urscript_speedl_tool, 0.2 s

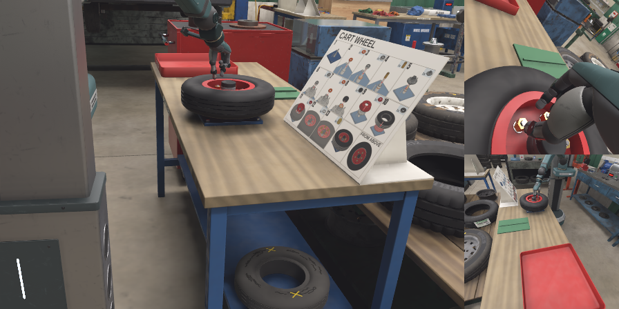R -32 321 1477, -5 99 11, 57 -6 82, 13, tips 15 27 124, 15 67 125, 6 44 74. Base. Camera 1261, 2 39 92, 100 -5 0

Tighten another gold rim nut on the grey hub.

speedl(in_tool([0.001, -0.001, 0.006, 0.00, -0.01, 0.02]), a=5)
rq_move(219)
set_thumb([0.000, 0.000, 0.000])
set_index([0.000, 0.000, 0.000])
set_middle([0.000, 0.000, 0.000])
set_base([0.000, 0.000, 0.00])
